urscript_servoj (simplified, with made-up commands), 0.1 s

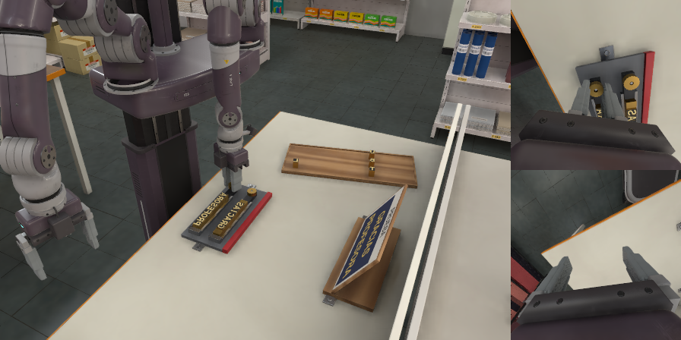R joints 55 54 -7 110 0 24 -55, 293 -521 173, -1 1 -100, 0 100 1, 94. L joints -53 33 65 82 -74 0 31, 225 -32 38, 0 0 -100, 99 -12 0, 25. Torso joints 881. Base. Camera 945 -686 751, -57 59 -57, 73 69 -2
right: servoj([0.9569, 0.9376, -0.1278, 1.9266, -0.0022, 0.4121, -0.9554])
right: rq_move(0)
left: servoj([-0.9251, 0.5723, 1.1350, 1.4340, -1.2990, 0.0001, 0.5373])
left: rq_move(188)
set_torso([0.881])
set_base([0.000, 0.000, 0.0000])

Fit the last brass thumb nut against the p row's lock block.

right: servoj([0.9560, 0.9375, -0.1279, 1.9265, -0.0029, 0.4124, -0.9539])
left: servoj([-0.9236, 0.5722, 1.1380, 1.4316, -1.5177, 0.0010, 0.2831])
left: rq_move(255)
set_base([0.000, 0.000, -0.0001])
